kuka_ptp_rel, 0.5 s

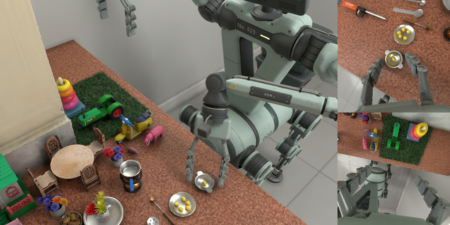R joints 149 27 -127 77 -41 99 -143, 528 -173 280, 0 0 -100, 0 -100 0, 116. L joints 108 47 -102 117 73 -94 106, 560 219 27, 40 30 -87, 61 -80 0, 66. Torso joints 190. Camera 936 502 691, -48 -54 -69, -75 66 0

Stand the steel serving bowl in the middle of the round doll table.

L: PTP_REL {A1 -0.02, A2 -0.12, A3 -0.13, A4 0.17, A5 -0.42, A6 -0.17, A7 0.26}
L: GRIP(16.6)
